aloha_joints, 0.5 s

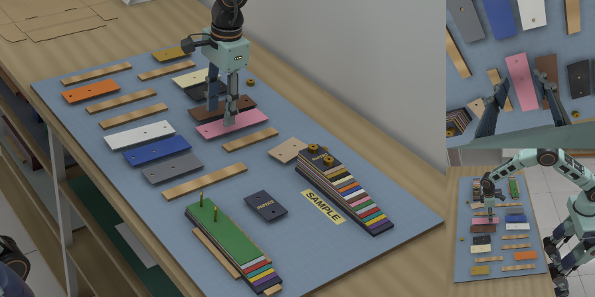R joints -1 48 -16 88 17 47 -21, 579 -97 69, -1 0 -100, 1 100 0, 55. Torso joints 396. Base. Camera -142 -1113 894, 47 65 -60, 83 -55 5
[-0.017, 0.840, -0.282, 1.533, 0.289, 0.815, -0.367, 0.40, 0.396, 0.000, 0.000, 0.000]

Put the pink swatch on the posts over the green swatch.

[-0.012, 0.850, -0.275, 1.544, 0.297, 0.783, -0.373, 0.40, 0.396, 0.000, 0.000, 0.000]
